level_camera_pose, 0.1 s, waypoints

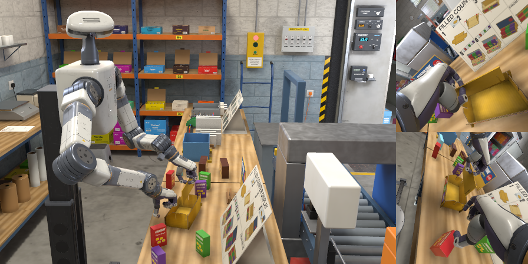R -131 767 1416, 6 99 9, 56 -10 82, 39, tips 15 9 115, 15 84 116, 6 44 74, -10 40 66, -21 39 60. L -34 739 1615, 12 99 -1, -98 12 14, 0, tips 18 -36 106, 19 -50 108, 7 -45 63, -10 -43 56, -22 -42 50. Base. Camera 890, 0 29 96, 100 -1 0
R467692604506599509556490582039t500500500i500500500m500500500r500500500l500500500 L491685654512599499402512514000t500500500i500500500m500500500r500500500l500500500 B500500500

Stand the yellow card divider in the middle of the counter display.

R467692604505599509556490582038 L486687649512599499401512512000t503479486i505519483m500501501l501502502
